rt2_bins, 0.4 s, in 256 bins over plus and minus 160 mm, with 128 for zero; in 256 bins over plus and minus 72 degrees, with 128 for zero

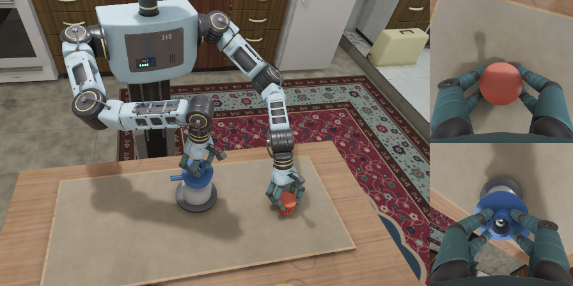R 514 11 168, 0 0 -100, 50 -86 1, 23, tips 20 -19 129, 19 20 130, -19 20 130, -19 -21 130. L 661 273 46, 48 3 -88, 6 -100 0, 42, tips 18 29 130, 19 -30 131, -19 -31 131, -19 30 130. Base. Camera 1034 -204 883, -61 31 -73, 38 92 7

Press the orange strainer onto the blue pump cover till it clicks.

0 127 129 121 128 128 108 236 128 128 128 128 128 128 128 128 128 128 128 128 128 128 128 128 128 128 194 128 128 128 128 128 128 128 128 128 128 128 128 128 128 128
